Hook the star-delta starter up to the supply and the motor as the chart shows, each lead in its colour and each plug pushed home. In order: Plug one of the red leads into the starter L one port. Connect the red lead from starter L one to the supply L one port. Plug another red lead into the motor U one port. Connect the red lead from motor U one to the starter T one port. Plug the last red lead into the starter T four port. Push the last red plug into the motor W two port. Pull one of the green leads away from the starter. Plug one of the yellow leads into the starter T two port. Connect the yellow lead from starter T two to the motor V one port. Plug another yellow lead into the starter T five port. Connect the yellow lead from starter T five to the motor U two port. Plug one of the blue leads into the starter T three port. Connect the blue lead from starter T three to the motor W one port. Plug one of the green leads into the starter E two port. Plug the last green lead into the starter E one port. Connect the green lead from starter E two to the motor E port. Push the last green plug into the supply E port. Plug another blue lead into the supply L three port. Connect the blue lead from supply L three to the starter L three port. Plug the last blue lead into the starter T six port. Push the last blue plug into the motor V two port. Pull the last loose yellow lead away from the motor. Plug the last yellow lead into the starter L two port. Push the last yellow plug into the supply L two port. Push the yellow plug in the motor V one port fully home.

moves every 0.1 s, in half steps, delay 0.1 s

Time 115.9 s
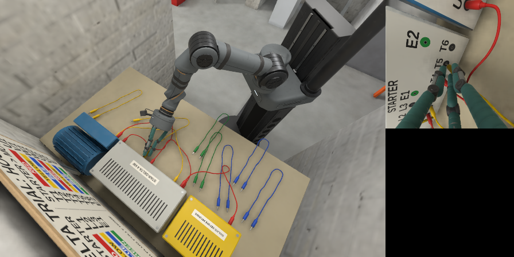C563 R451690315455557431443541571016e511595367

hold
hold
R497500497497500503500
R496500494494500504500
R494500492494500504500
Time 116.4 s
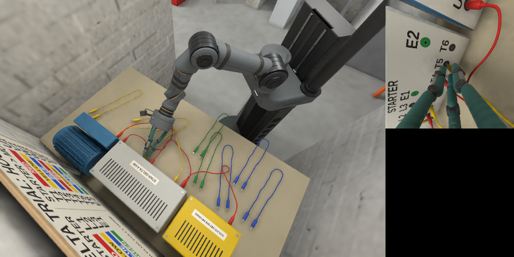C563 R451690315454556431442541571016e511596368

R495498490494500506500
R495498490494500506500
R495496490492500506500
R491498482
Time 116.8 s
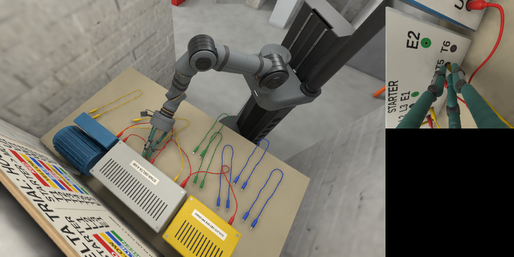C563 R451690314453552429442542570016e510598368

R489498475
hold
R497498484497498503500
R500498494
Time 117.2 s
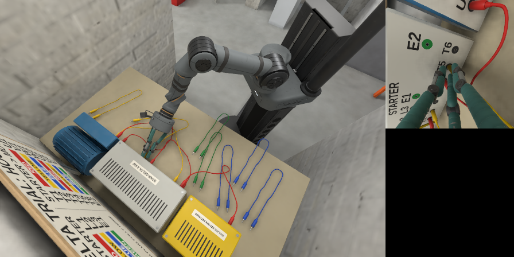C563 R450690313452551429442542569016e510599367

R502498501
R504498501
hold
hold
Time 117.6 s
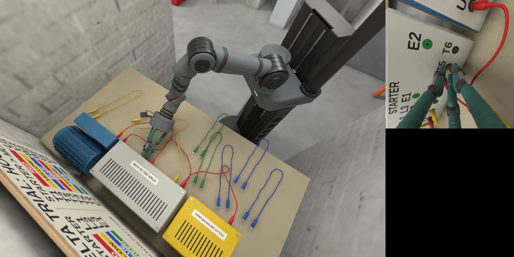C563 R450690313452549428441543569015e510600368

R504498501500498500515
R504498501500498500508
hold
hold
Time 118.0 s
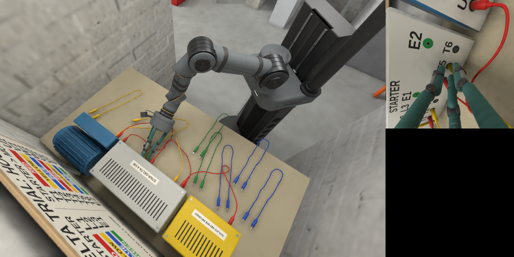C563 R450690313452549427440542568024e510600368

R502494505500500500506
R511480512
R514460522500502500500
R513446530500508500500
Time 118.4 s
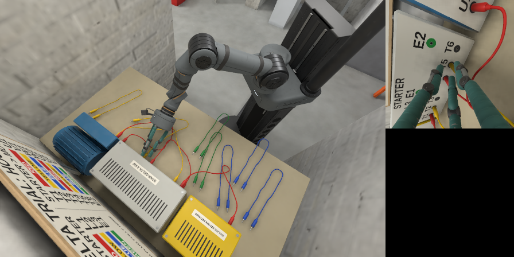C563 R452687315452549427441542568030e511598369

R508432539501516498500
R502418545501522496500
R491416556501528496500
R479428569501532496500
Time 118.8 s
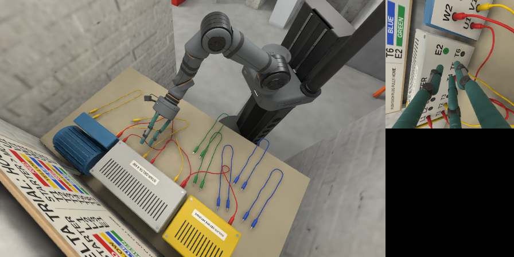C563 R453671324443550435451543576030e520583371

R465448583501534498500
R456476593501532498500
R453506596501532498500
R454532592503534499500
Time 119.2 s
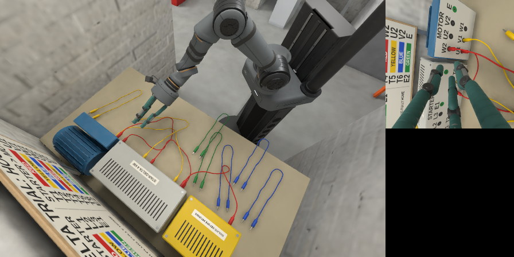C563 R444662346428552453475543587030e527574377

R463554576503532497500
R474568559504528495500
R483566545504524493500
R490552530504518495500
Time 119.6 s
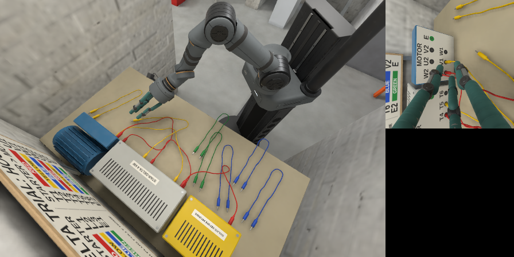C563 R438674359423555468493542591030e523580378

R496532518503512497500
R500514506
hold
hold
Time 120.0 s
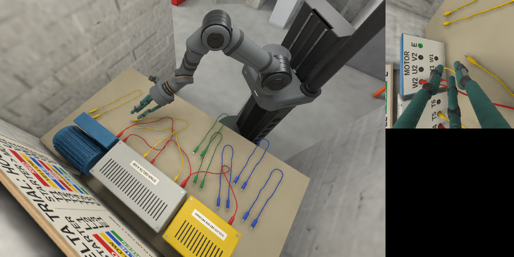C563 R437680362422557475500541591030e521585377

R494516504
R489532509e487532506
R484552516
R483562518
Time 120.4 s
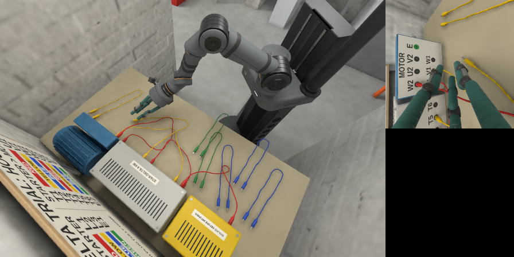C563 R435685363422557475500540591030e519588378

R483562513
R486556504
R492544499499500502500
R494532498499500502494
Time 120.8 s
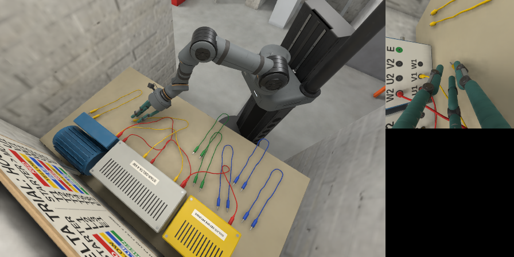C563 R431698366422557475500541591030e513600381

R496518499500500500500
hold
R497508501501500498474
hold
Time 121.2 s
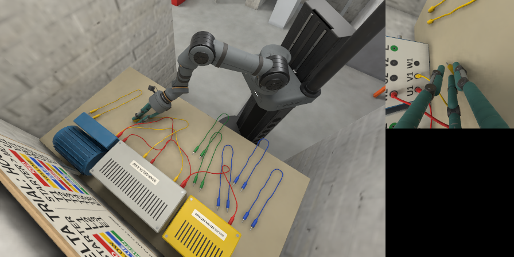C563 R431700365422557474499541591021e511604381

hold
hold
hold
hold
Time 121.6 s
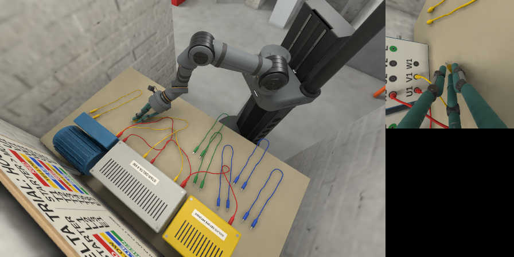C563 R431701365422556474499541591016e511605381

R502502501
R517494506
R535484510
R545468509
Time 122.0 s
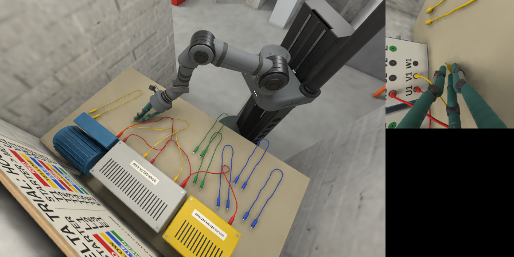C563 R435699366422557475500541591016e513602382

R549458510
R542458508
R530464506
R514480503
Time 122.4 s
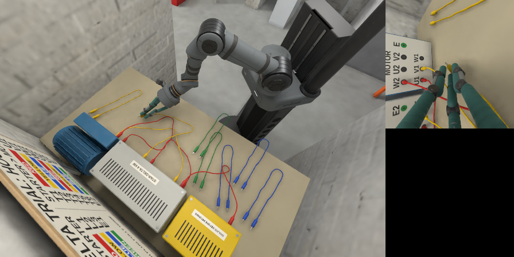C563 R443692368422557475500540591016e518595383

hold
R500500500
hold
R500496500
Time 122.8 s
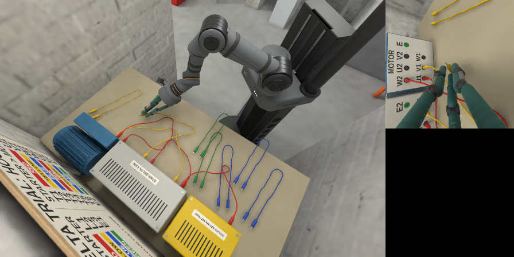C563 R444690369422557474500541591016e520592383

R498486495499494502500
R492472491499488502500
R487456487497482503500
R484442484496474505500
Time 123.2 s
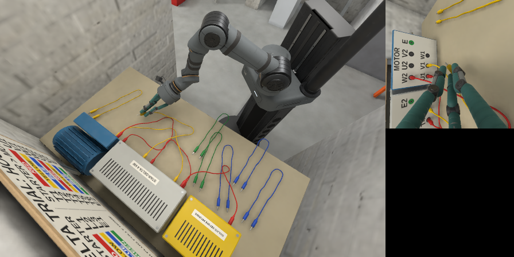C563 R443684367423555468492541591016e520588385

R479436480496468507500
R472438476496466507500
R462452468496466505500
R450466462496464505500
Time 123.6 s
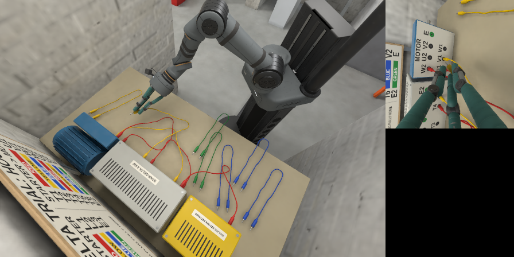C563 R437671361431551449469542585016e516582390

R441484455494464504500
R438498453497466503500
R445508458503472499500
R457514466508476494500
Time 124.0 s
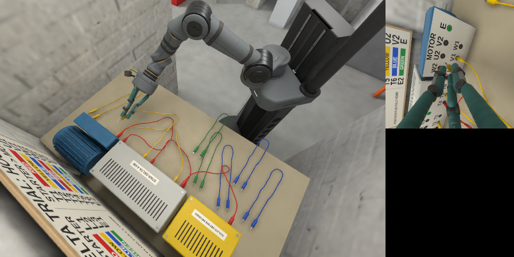C563 R424670351446551433448543574016e503589393

R470516475510484495500
R479514480508490494500
R483510482
R483508482
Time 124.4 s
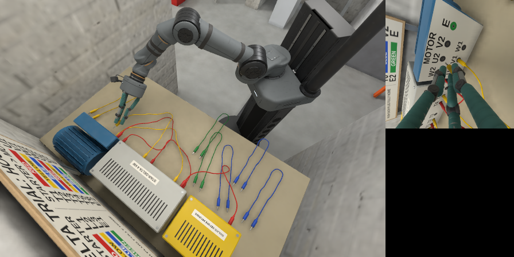C563 R420673347455557431443541571016e498592393

R490504486
hold
R500500500
hold
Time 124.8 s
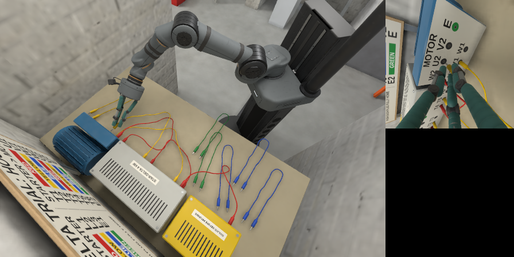C563 R418674344455557431443541571016e497594391

hold
R500500500
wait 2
R498500495500498500500
R493500489502496501500
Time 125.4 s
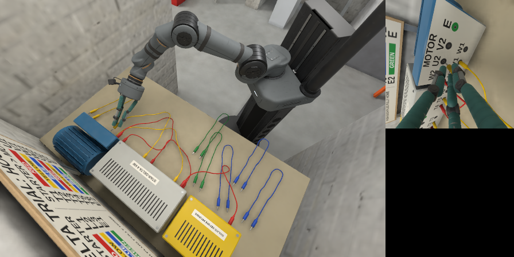C563 R418674344455557431443541571016e497594391

R491500489
R492500491
R494500492
R494500492
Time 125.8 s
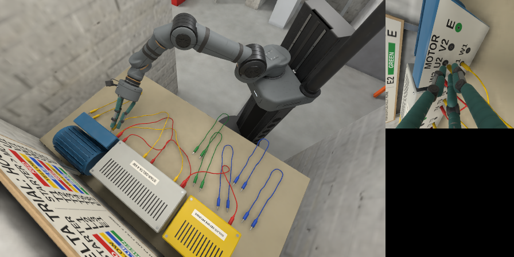C563 R416674342456557431442540571016e495595390

R496500494
hold
hold
R496500494497500503500
R494500492494500504500
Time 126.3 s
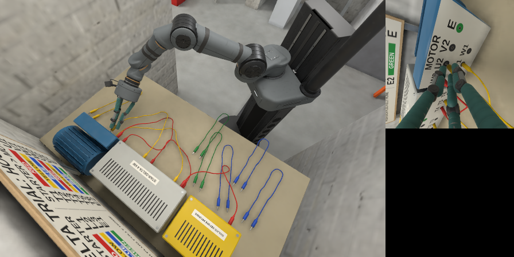C563 R416674342456557431442540571016e495596390

R494500492492500504500
R494498492492500506500
R495498490492500506500
R494496487494500506500
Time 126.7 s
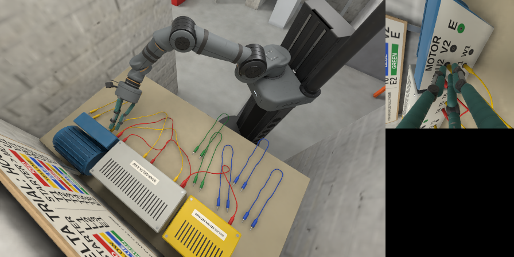C563 R415674341454552428440542568016e494599390

R492498480
R492498474497500503500
R494498475
R498498482
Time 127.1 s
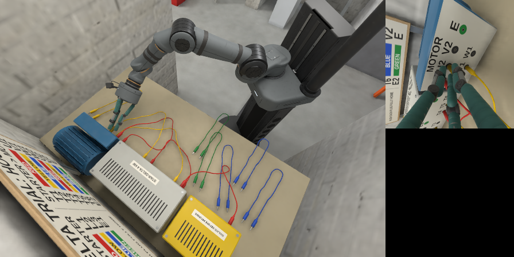C563 R414674339453550428440542568016e494600390

R499498491
R503498499
R504498501
hold
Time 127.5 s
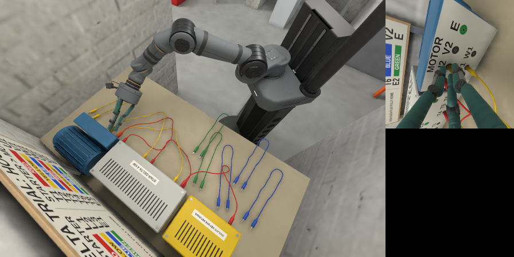C563 R414674339452550427440542568015e495599390

hold
R503498499500498500514
R503498499500498500508
hold
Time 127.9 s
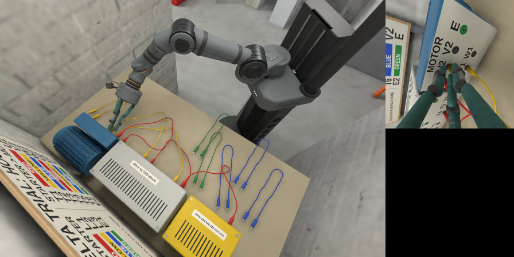C563 R414674339453550427440542568020e495599390

hold
R504494508500500500506
R509480516
R523464520497500501500
